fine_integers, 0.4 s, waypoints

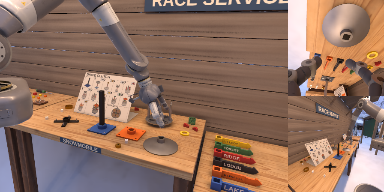R 674 -20 156, 34 -29 -89, 65 76 -1, 52, tips 0 -44 176, 30 119 162, 0 32 177, -30 119 162. Base. Camera 138 -654 496, 54 80 -27, 83 -55 5
67417,-1990,15635,9265,25355,-2278,5238,0,-4408,17558,3034,11913,16186,0,3161,17657,-3034,11912,16187,0,0,0

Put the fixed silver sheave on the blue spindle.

69871,614,7582,10904,23422,-3363,5998,0,-4306,17582,3034,12521,15619,0,4062,17800,-3034,12520,15620,-2,0,1
